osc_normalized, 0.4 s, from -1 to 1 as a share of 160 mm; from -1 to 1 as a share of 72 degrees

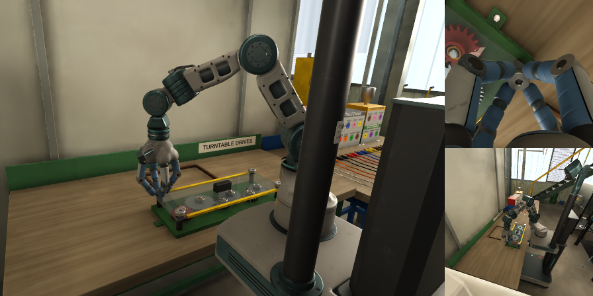R 415 218 73, 0 0 -100, 100 -8 0, 22, tips 0 -20 157, 20 0 157, 0 21 156, -20 0 157. Base. Camera -290 505 443, 77 -56 -30, -57 -82 6

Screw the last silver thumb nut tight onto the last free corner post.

[-0.005, 0.004, -0.001, -0.003, 0.004, -0.659, 0.91, 0.000, 0.000, 0.000, 0.000, 0.000, 0.000, 0.000, 0.000, 0.000, 0.000, 0.000, 0.000, 0.000, 0.000, 0.000]
